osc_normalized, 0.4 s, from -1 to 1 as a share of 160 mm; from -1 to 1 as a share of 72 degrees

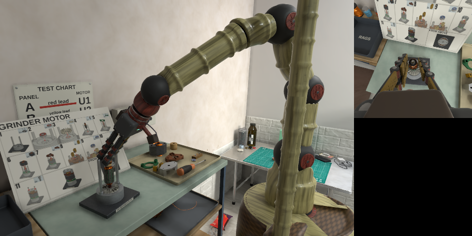R 398 514 166, 57 28 -77, 43 -90 -1, 29. Camera -244 781 440, 74 -64 -22, -65 -76 0

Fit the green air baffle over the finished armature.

[-0.060, -0.152, 0.346, 0.027, 0.041, -0.047, 0.01]
